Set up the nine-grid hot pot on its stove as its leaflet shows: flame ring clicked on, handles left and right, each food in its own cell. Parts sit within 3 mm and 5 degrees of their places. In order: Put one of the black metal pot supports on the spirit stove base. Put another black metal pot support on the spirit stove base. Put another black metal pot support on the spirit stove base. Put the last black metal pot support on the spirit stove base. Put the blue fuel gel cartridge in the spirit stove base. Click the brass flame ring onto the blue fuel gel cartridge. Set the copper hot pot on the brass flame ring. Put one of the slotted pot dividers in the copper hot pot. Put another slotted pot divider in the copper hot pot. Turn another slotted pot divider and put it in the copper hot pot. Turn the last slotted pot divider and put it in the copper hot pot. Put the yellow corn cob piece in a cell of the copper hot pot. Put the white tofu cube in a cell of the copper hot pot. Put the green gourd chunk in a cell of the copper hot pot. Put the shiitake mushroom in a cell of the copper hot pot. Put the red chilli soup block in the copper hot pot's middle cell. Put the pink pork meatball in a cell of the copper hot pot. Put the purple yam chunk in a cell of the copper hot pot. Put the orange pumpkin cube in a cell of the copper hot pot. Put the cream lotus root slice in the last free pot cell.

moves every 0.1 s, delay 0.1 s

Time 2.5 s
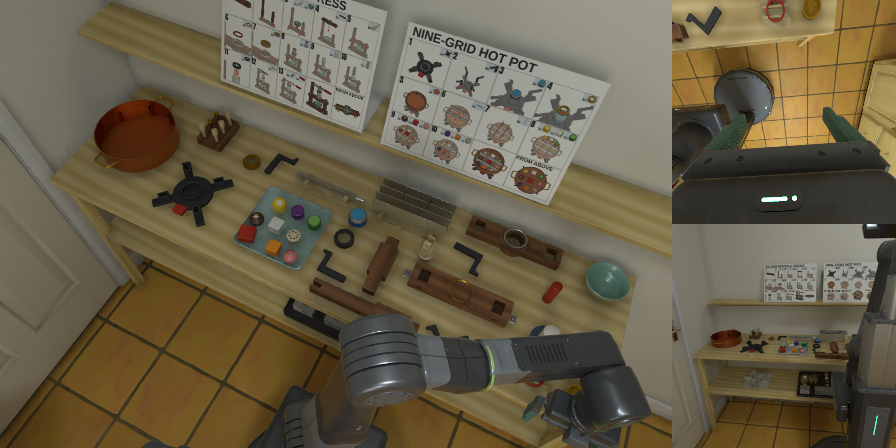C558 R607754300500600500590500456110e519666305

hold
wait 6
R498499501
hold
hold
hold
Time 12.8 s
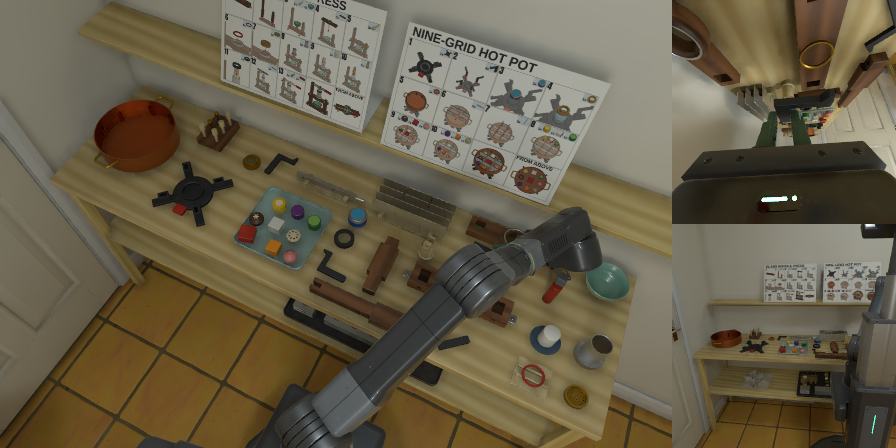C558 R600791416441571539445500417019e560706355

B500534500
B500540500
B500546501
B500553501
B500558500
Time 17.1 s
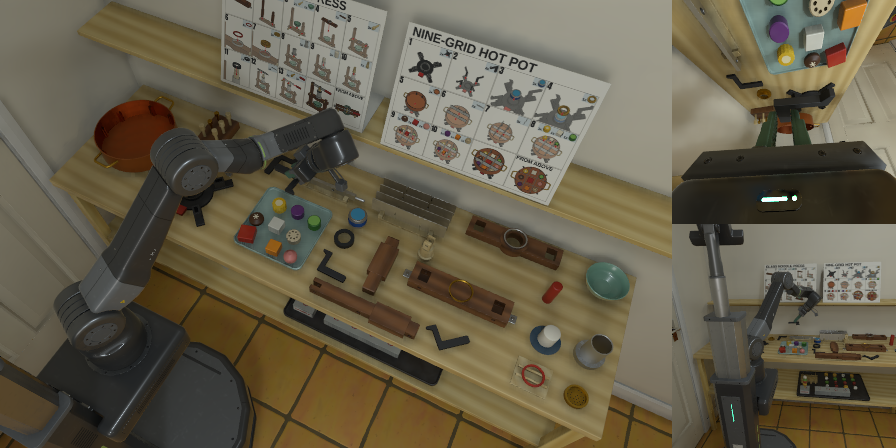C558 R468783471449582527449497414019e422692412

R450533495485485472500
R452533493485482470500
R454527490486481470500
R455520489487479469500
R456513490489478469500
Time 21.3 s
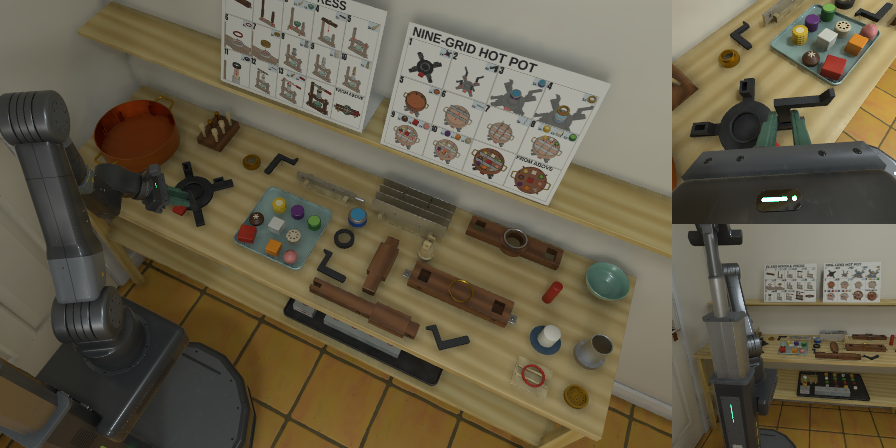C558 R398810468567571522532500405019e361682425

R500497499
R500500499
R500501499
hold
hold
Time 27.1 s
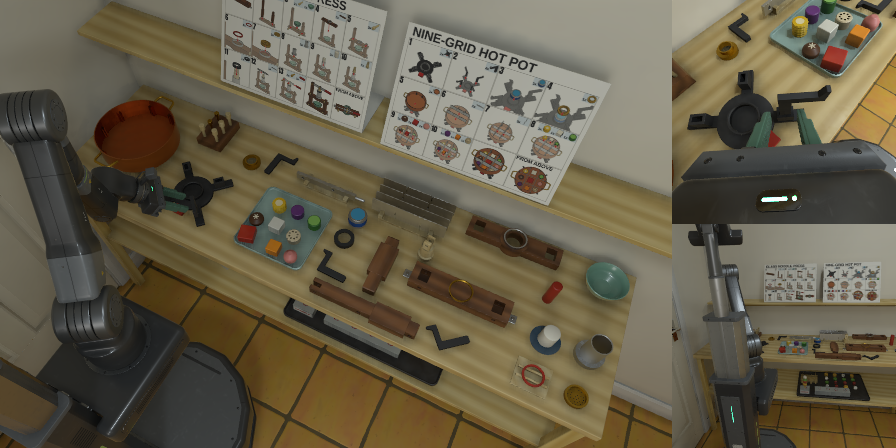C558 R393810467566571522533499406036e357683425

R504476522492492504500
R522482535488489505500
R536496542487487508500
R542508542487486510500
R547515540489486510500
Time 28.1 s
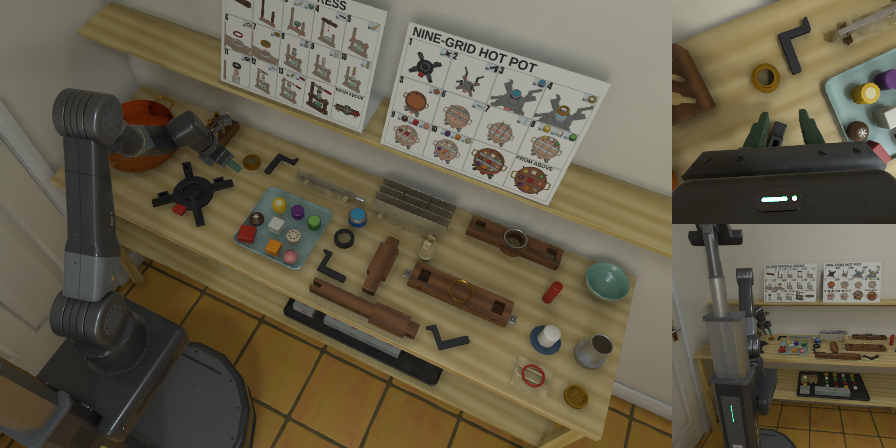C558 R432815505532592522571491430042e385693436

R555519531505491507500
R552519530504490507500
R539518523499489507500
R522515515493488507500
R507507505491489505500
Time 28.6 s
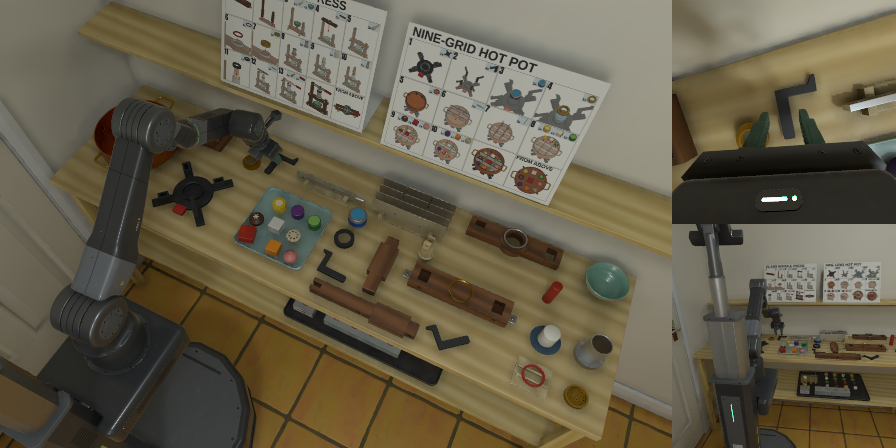C558 R455825519515595526583502445042e403711445

R499501498491493503500
R497498496494497501500
R498499498
hold
hold
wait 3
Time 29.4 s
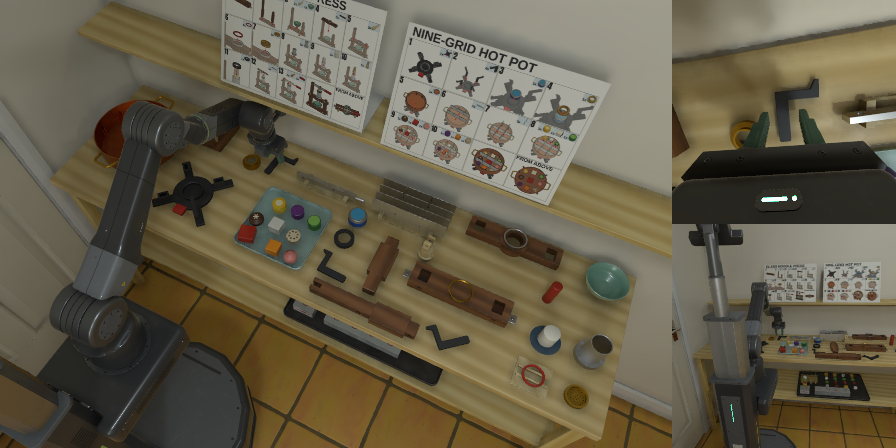C558 R455825518511598518587500450042e404713447

R499500499
hold
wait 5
R500504500500499500500
R500510501
R500512501
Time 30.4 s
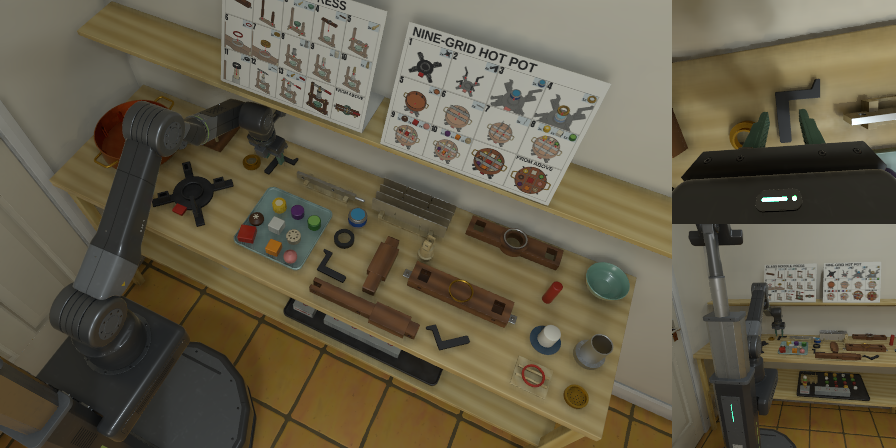C558 R455828519510598518587500451042e404715448

R500510501
R500506500
hold
hold
R500498500500500500460
R500499500500500500460
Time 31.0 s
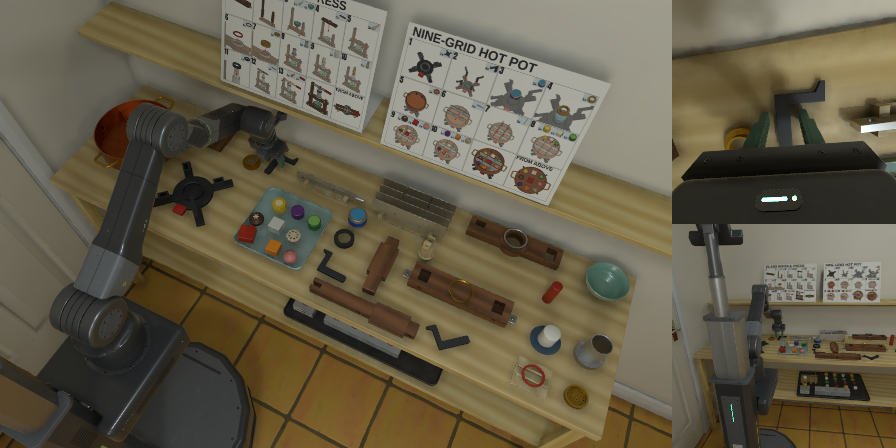C558 R455831519510598518587500451042e405717449

R500499499500500500460
hold
R499499499500500500470
hold
hold
hold
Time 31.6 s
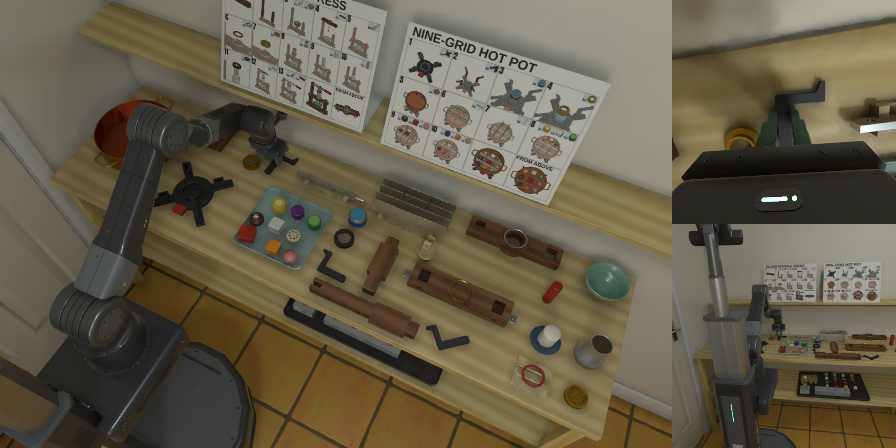C558 R455831519510598518587500451020e405717449

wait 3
R500492499
R499486497501498500500
R493486489501494500500
R485491480501488499500
R475488481500481499500
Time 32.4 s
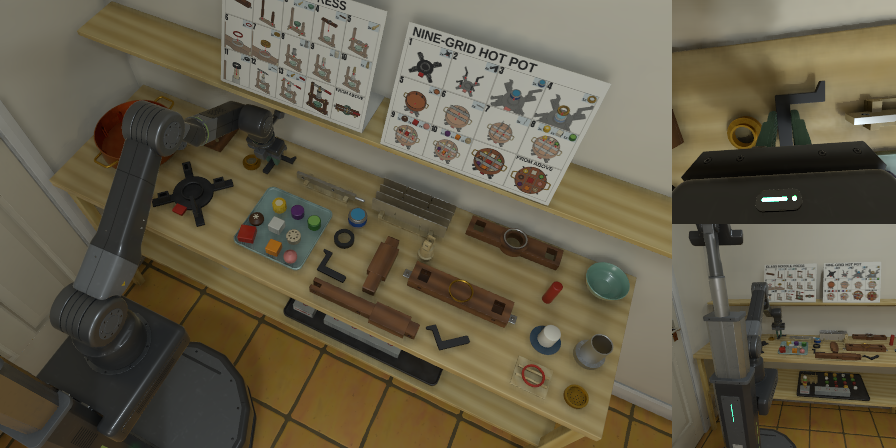C558 R452826515509598520591500459020e403710445

R464483485499475499500
R450481490498468498500
R440483493497464498500
R435487492496462499500
R434491490496462500500
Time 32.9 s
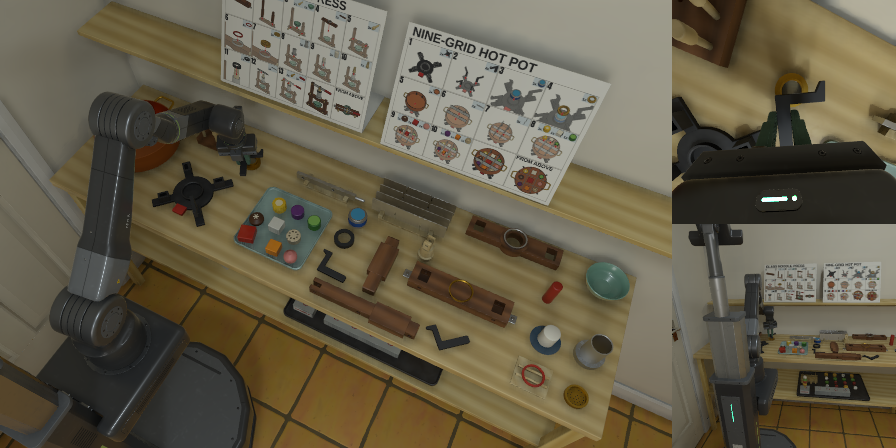C558 R425818509500598518598497518020e390698439

R433494488496462500500
R433496486496461500500
R434497483496461501500
R435498480496461501500
R436500477497460502500
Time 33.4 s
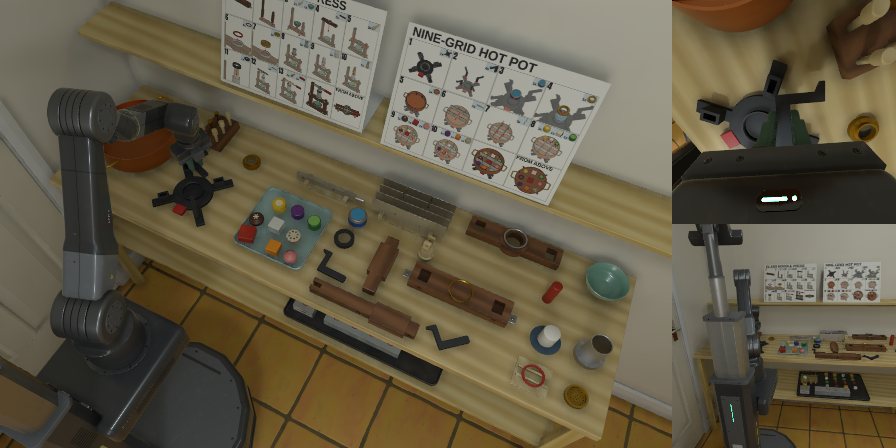C558 R389817501490599507562500578020e374691436

R437503476498460503500
R438505476499461504500
R439507477500462504500
R443511481501465504500
R449515485502470505500
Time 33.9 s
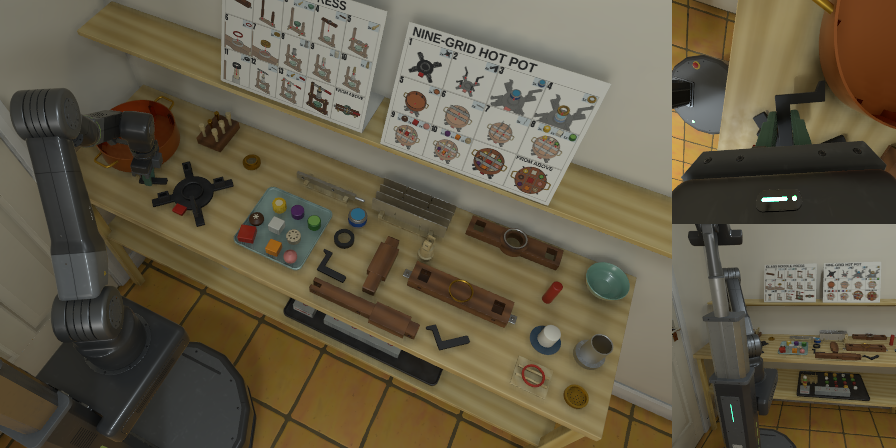C558 R356821489483599496495503600020e358690434

R464518490502480504500
R479518494502489503500
R491516498501495501500
R497513499501498500511
R500507499
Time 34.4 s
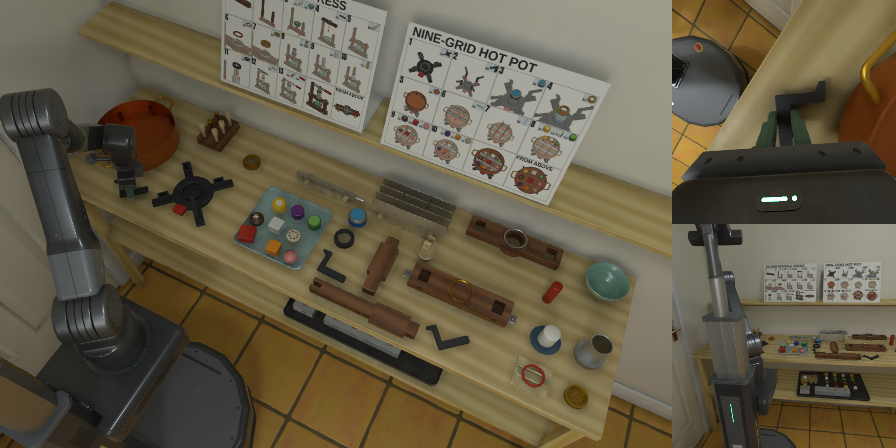C558 R345830487481598495474500596020e352695438

hold
R501499499
hold
R501500499501500494500
R501499499503500487500
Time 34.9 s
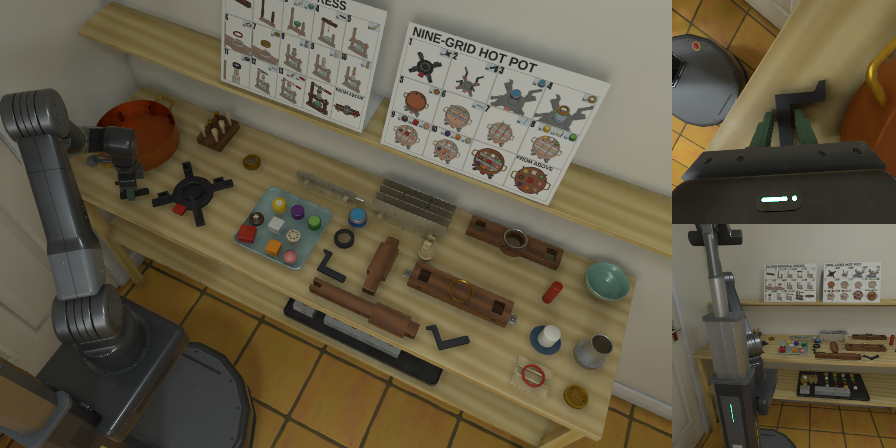C558 R346831487484599495474500596031e351695438

R500498499505500481500
R501497499506500477500
R500497499508500474500
R500497499508500472500
R500497499509500468500
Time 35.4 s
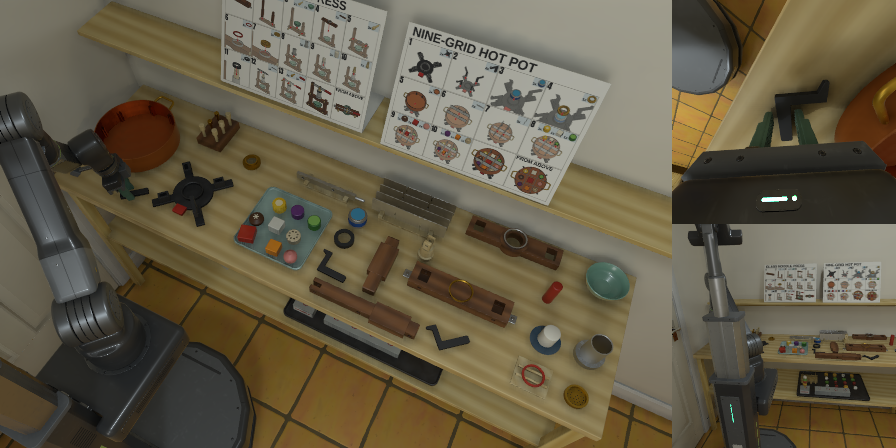C558 R346830486526596506474501597031e336696434

R501497500510500465500
R502497500511500464500
R505497501510500464500
R507499501509500466500
R508500501508500470500
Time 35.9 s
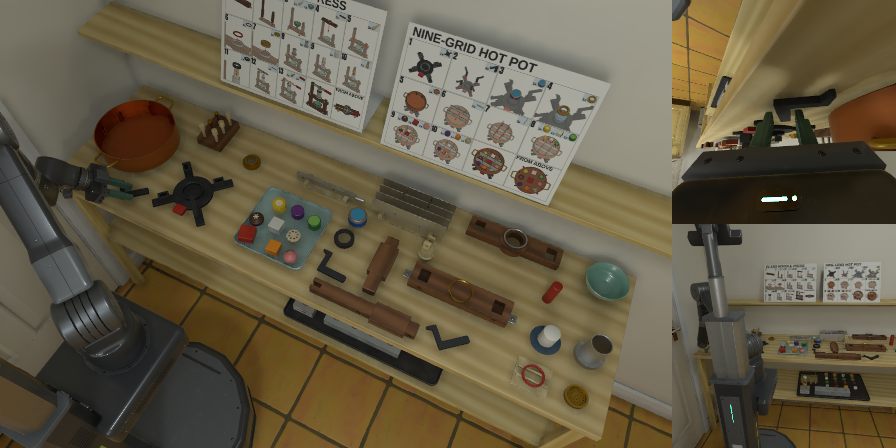C558 R347829487578559521474500597031e316712438

R508500501506500477500
R508500501504500484470
R506500499502500491500
R503500499501500497500
hold
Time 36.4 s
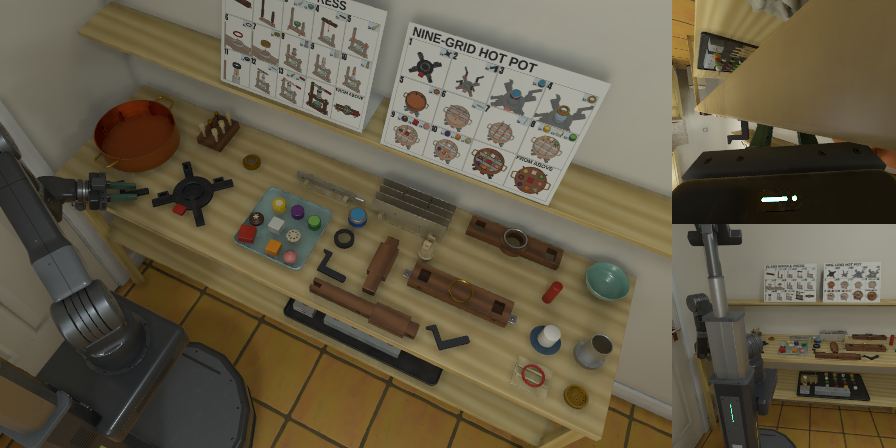C558 R350829488590536525474500596022e311724442

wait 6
R502500499
hold
hold
hold
R502489499500500501500
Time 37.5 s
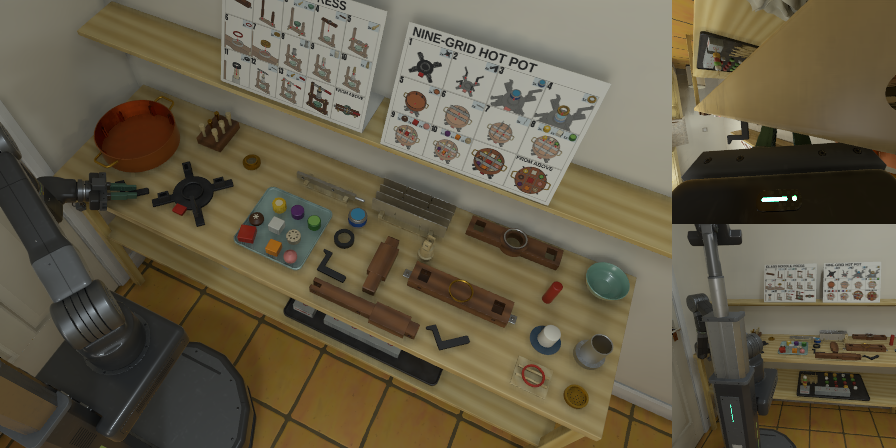C558 R350829488590536525474500596019e311724442

R503478500499500503500
R508469503498500508500
R515467506496500513500
R523469511494499521500
R529475515492499528500
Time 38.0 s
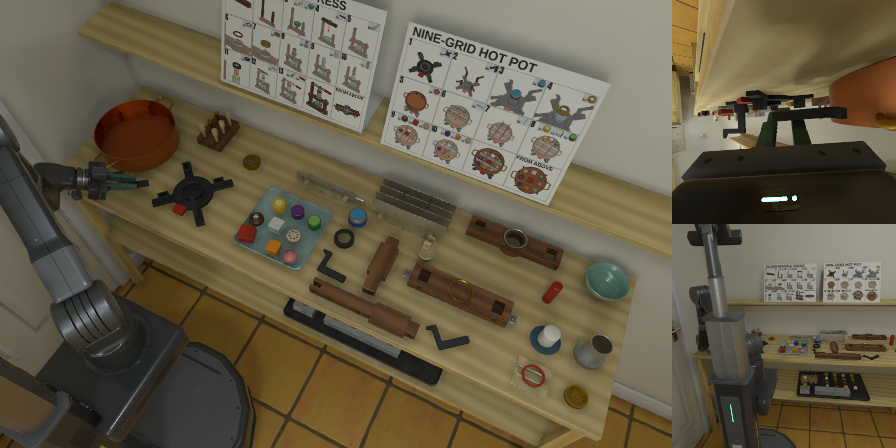C558 R355816490584550523473501596019e325704436

R530481515490499533500
R526486513490499534500
R521489512491499533500
R519490511491499531500
R520490512491498530500
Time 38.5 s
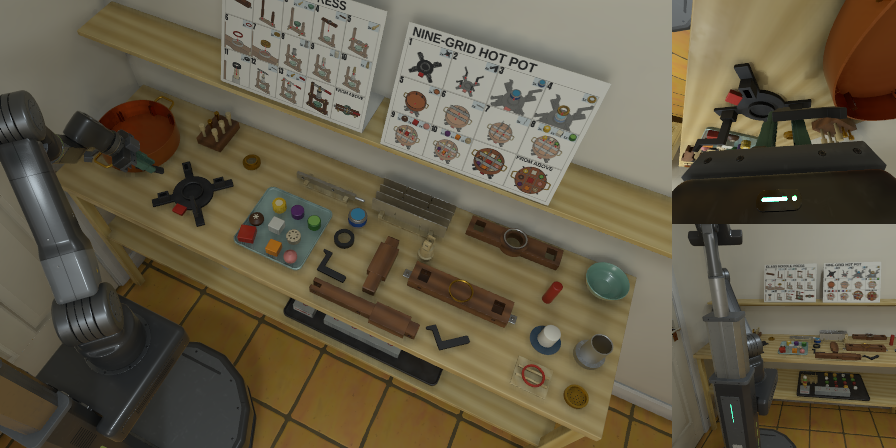C558 R369808498539591510471501596019e351687429

R523491512491498530500
R529493515491499531500
R534497518492499530500
R530507515494499523500
R520516509496499514500
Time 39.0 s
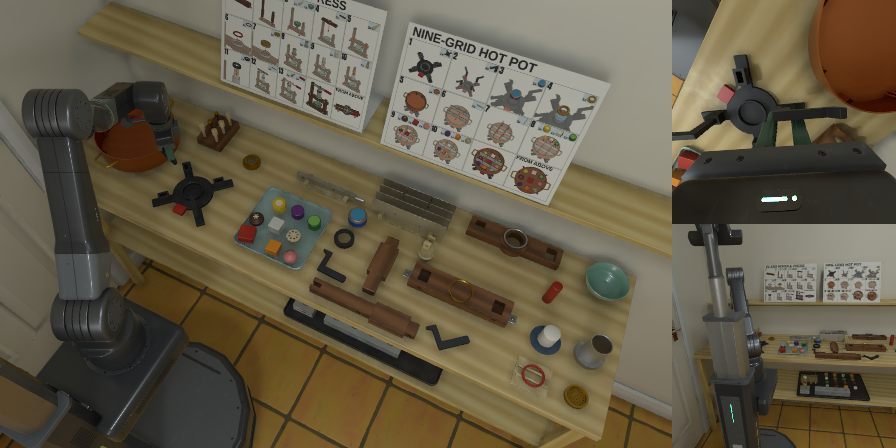C558 R384806507486599496469500595019e373694438

R509518503497499507500
R504514500499500503500
R501508499500500501500
hold
hold
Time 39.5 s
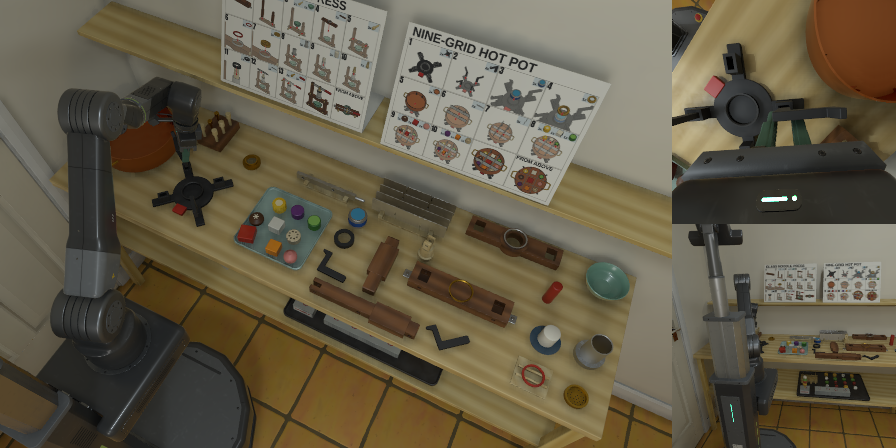C558 R387813509476597492468500595019e377699443

hold
hold
hold
hold
R499498499
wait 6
R500500498
R500501498
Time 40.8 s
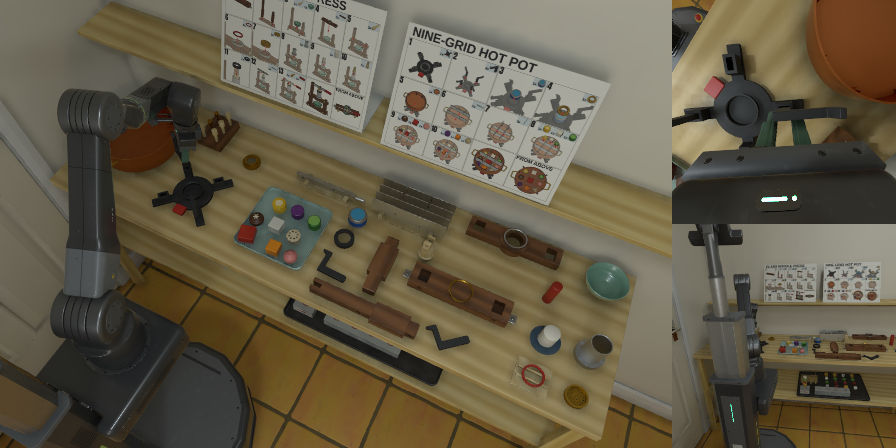C558 R387813509476597492468500595019e377699443

R500502498
R500502499
R500503499
R500502499
R500501499
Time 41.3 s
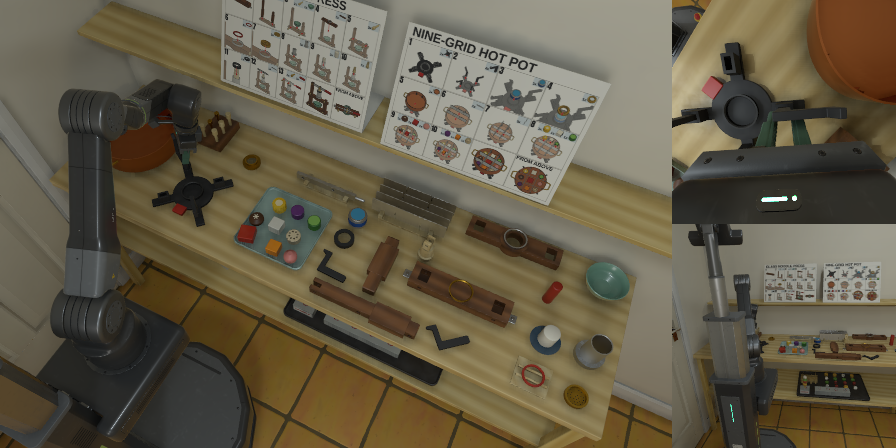C558 R387815508476597492468500595019e377700444

hold
hold
hold
R501504499499500503500
R501509499499500505500
R502512499499500505500
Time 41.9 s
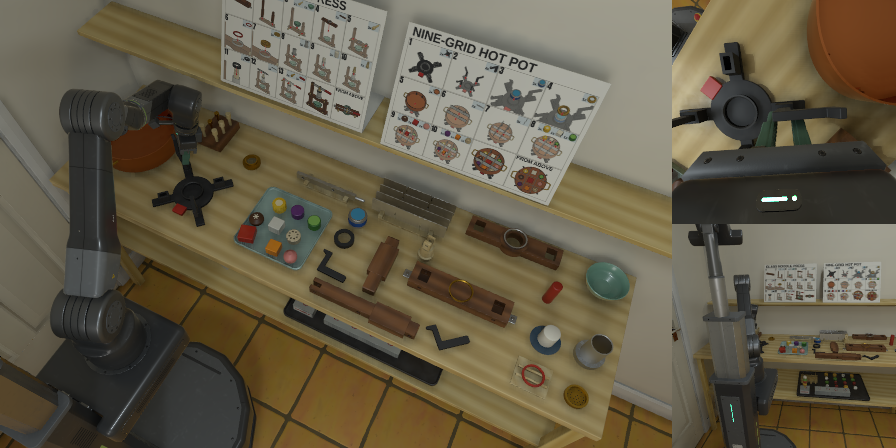C558 R387817509474596491468500595019e378702446

R502510499499500504500
R501505499
R501501499
R500500499500500500500
hold
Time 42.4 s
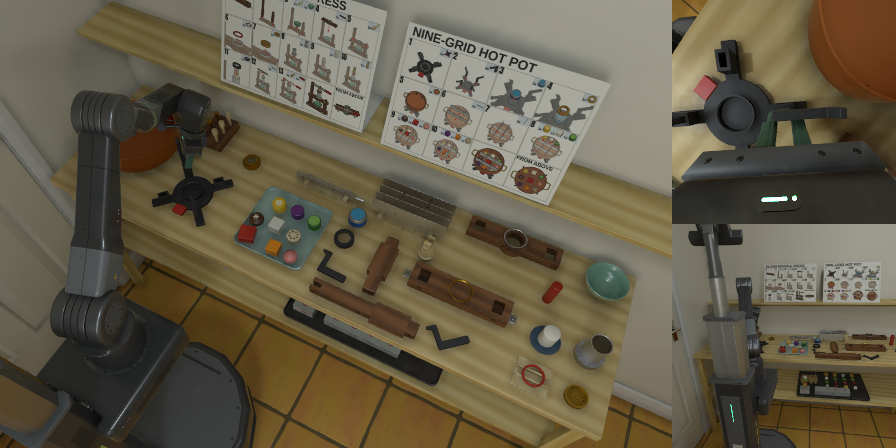C558 R388820509469595490468500595019e380705448

R500500499500500500517
hold
R500499499
hold
hold
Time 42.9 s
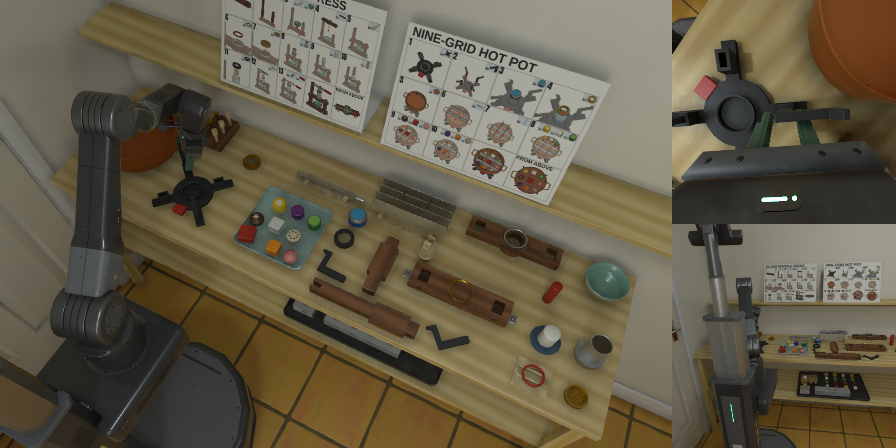C558 R388820509469594490468500595036e380705448

hold
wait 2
R505491500501500496500
R510483502503500491506
R513478502504501489500
R516479500504504490500
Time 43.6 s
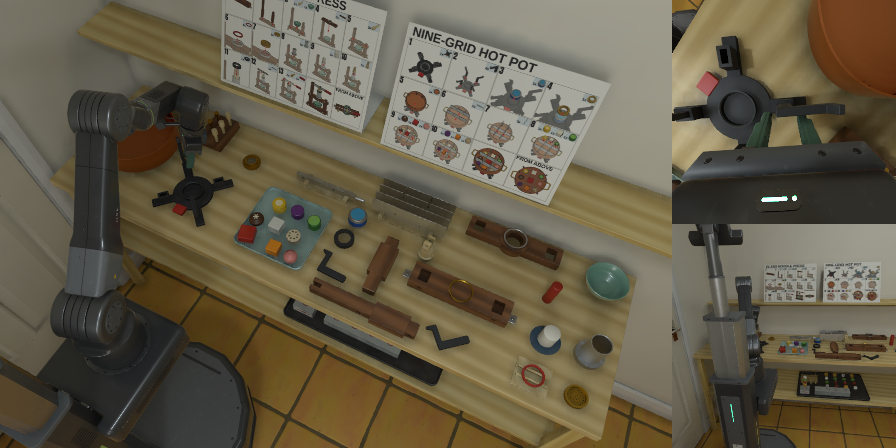C558 R390816509477597492468500595036e378700444

R525481493503513493500
R535485486503523496500
R544491480503533500500
R548498475502541504500
R548502474501544508500
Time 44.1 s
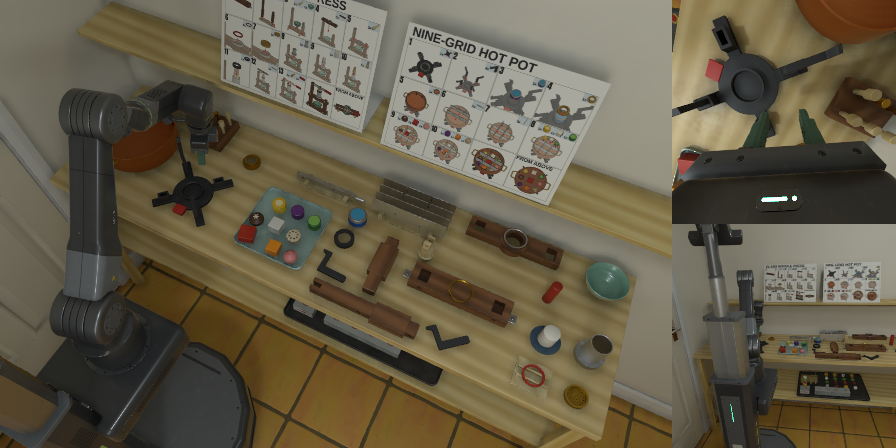C558 R408809503484599505508497600042e387692434

R545504475501544510500
R543505477501544511500
R541505477501543511500
R540505478501543512500
R540504479501543512500
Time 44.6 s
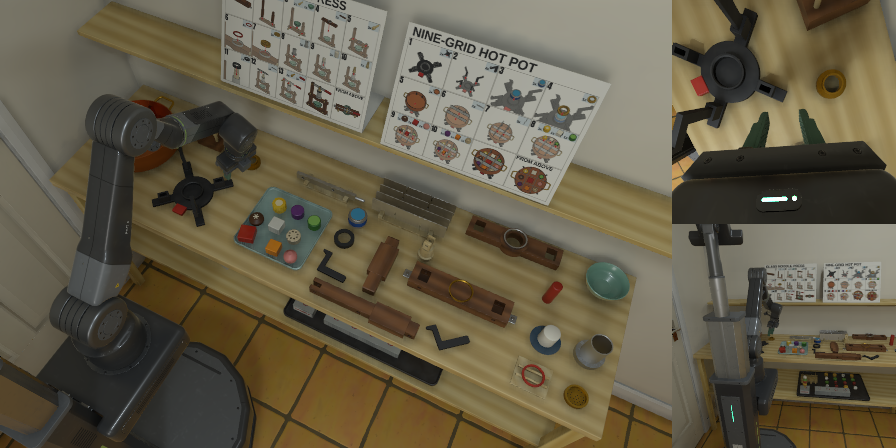C558 R432811491476594524579505561042e403690426

R541504480501543513500
R540503480501542514500
R541503480501542514500
R542502481502542514500
R543501480502542515500
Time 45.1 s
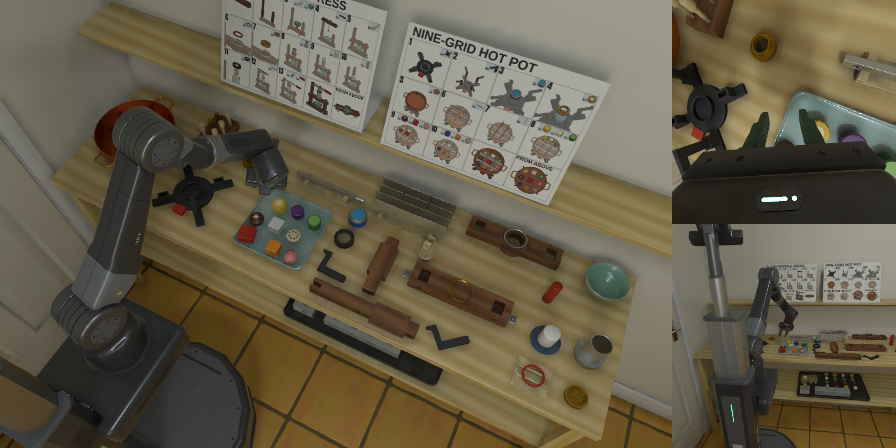C558 R454814480480588544595528487042e417692417

R544501479503542516500
R545500478503542516500
R546500477504541516500
R547500475505541517500
R548500473506541517500
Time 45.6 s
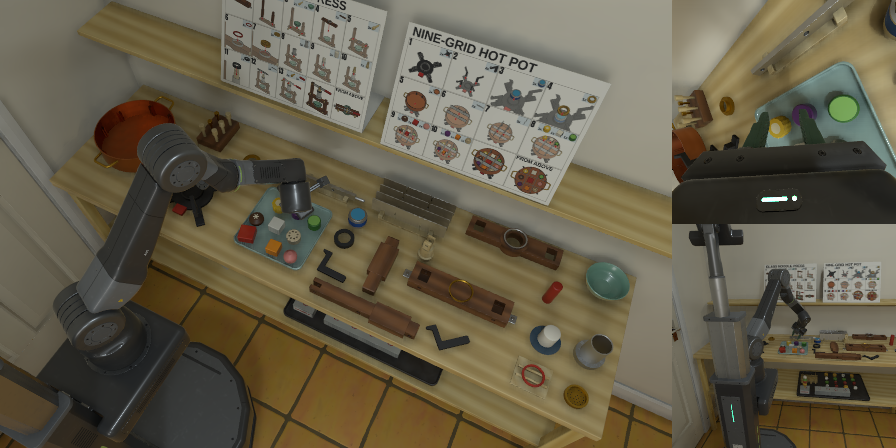C558 R479814469496580559547554430042e429694407

R548499472507540517500
R549499470508540518500
R549499468509540518500
R550499466510540518500
R549499463512539518500
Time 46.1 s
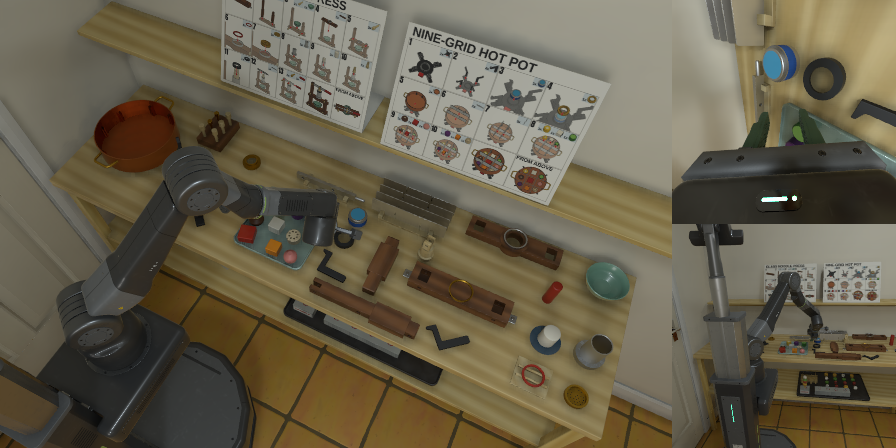C558 R506814453517574565469567433042e440698396

R550499460513539518500
R549500457514539518500
R549500456515538517500
R548500453516538516500
R547502450517537516500
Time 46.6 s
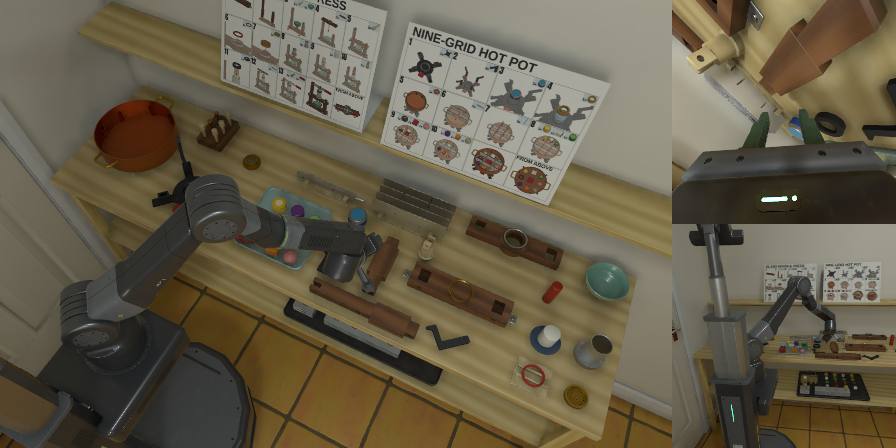C558 R534815431541567562418556493042e450704384

R544503448518536515500
R542505446518536514500
R539506444518535513500
R537507442518534511500
R534509440517534508500
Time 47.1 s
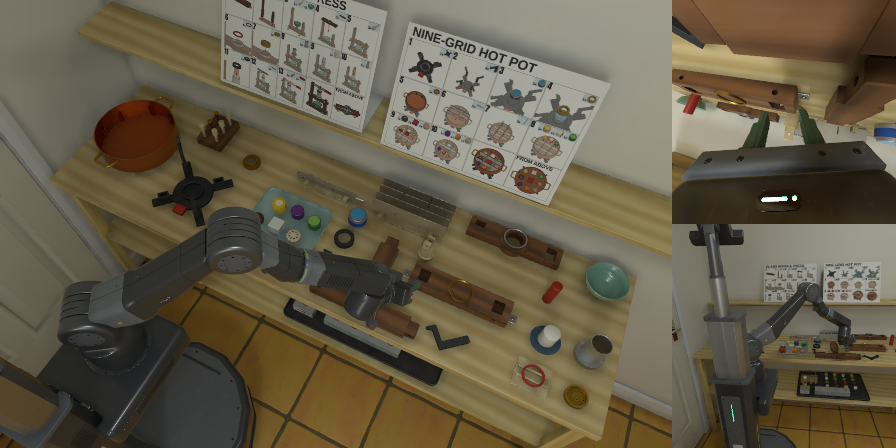C558 R558818402561562550426523563042e458713371

R531510440515533506500
R526510444512529504500
R520509450508525501500
R514506461504519499500
R507505473501513499500
